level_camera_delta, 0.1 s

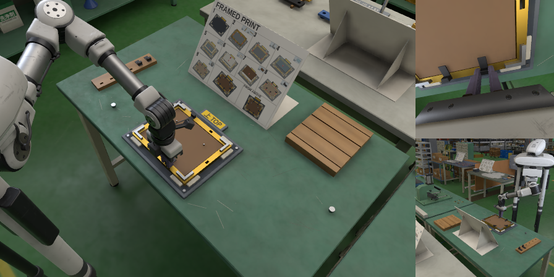R -120 885 583, 0 100 -1, 69 0 -72, 17. Base. Camera 931, 1 80 61, 100 -1 0

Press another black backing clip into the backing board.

R500501500500500500515 B500500500
